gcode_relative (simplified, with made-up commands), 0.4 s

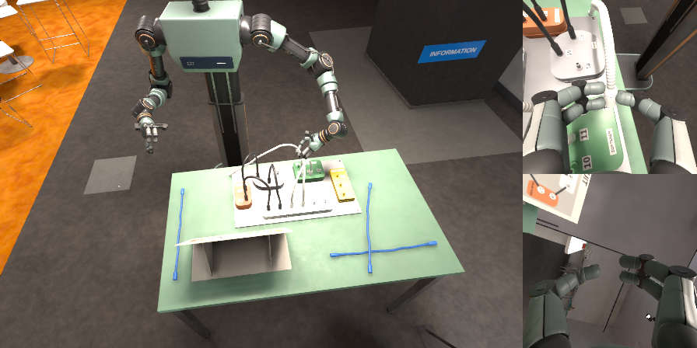R 533 -160 421, 90 44 -1, -17 36 92, 23, tips 0 -20 129, 12 19 131, -12 20 131. L 287 414 143, -8 -71 -70, -100 7 5, 11, tips 0 15 129, 12 -13 130, -12 -12 131. Base. Camera 1260 332 1188, -62 -7 -78, -6 100 -4

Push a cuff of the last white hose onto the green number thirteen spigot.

T2 G91 G1 X10.9 Y1.8 Z-9.8 A-7.7 B-4.3 C13.4 S0.0
